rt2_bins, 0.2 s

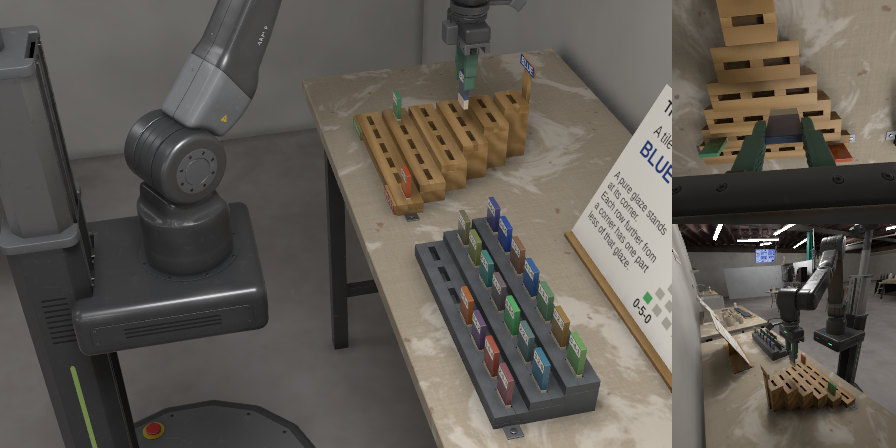R 603 239 1011, 0 -1 -100, 1 -100 1, 35. Base. Camera 88 -1206 1802, 14 79 -59, 98 -20 -3

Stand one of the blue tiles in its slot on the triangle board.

0 134 148 114 128 128 128 255 128 128 128
